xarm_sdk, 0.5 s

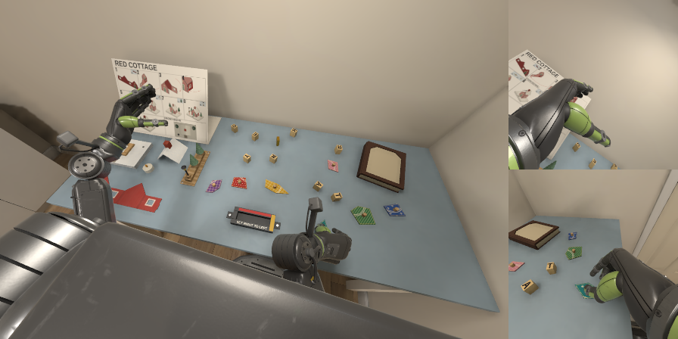R 287 -150 81, 60 -5 -80, -8 -100 1, 11, tips 15 29 124, 15 65 125, 6 44 75, -10 40 67, -22 39 60. L 413 403 302, 70 -72 0, -67 -66 -35, 96, tips 15 12 123, 21 -106 124, 4 -106 125, -13 -107 122, -28 -104 102. Base. Camera 87 22 608, 54 16 -83, 28 -96 0
right.set_servo_cartesian([287.1, -149.8, 81.0, 179.5, -37.2, -4.3])
right.set_gripper_position(93)
right.move_thumb(15.1, 28.6, 124.4)
right.move_index(15.1, 64.6, 125.5)
right.move_middle(6.3, 43.5, 74.5)
right.move_ring(-9.8, 40.0, 66.5)
right.move_little(-21.5, 39.3, 60.0)
left.set_servo_cartesian([413.5, 402.9, 302.5, -89.9, -69.7, -135.8])
left.set_gripper_position(850)
left.move_thumb(15.0, 12.0, 123.1)
left.move_index(21.1, -105.6, 124.2)
left.move_middle(4.0, -106.2, 125.3)
left.move_ring(-12.6, -106.9, 121.5)
left.move_little(-28.1, -104.4, 102.2)
base.move(0.0, 0.0, 0.0)

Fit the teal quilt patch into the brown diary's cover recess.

right.set_servo_cartesian([285.3, -148.3, 53.8, 179.8, -37.5, -4.5])
right.set_gripper_position(100)
right.move_thumb(15.2, 27.9, 124.4)
right.move_index(14.9, 65.1, 125.4)
right.move_middle(6.1, 43.9, 73.8)
right.move_ring(-9.9, 40.4, 66.0)
right.move_little(-21.6, 39.5, 59.9)
left.set_servo_cartesian([413.7, 403.0, 302.3, -90.1, -69.8, -135.6])
base.move(0.0, 0.1, 0.0)
